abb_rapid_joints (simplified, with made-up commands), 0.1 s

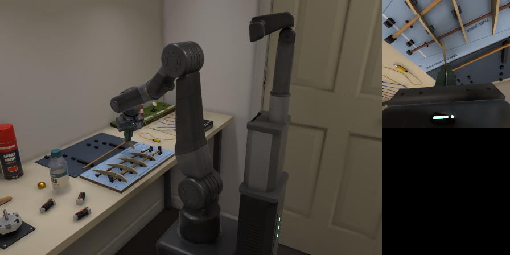R joints 8 17 98 -8 46 22, 501 -154 74, 31 -15 -94, 44 90 0, 3. Torso joints 327. Base. Camera -333 798 617, 44 -82 -37, -88 -48 1
MoveAbsJ [8.5,16.6,98.4,-8.1,45.7,22.1], v10, fine, tool0;
g_MoveTo 3.3;
Set_torso [326.6];
Set_base [0.0,0.0,0.0];

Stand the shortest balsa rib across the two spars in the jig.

MoveAbsJ [17.7,13.0,101.2,2.7,46.0,-7.3], v500, fine, tool0;
g_MoveTo 0.0;
Set_base [-0.1,0.0,0.0];
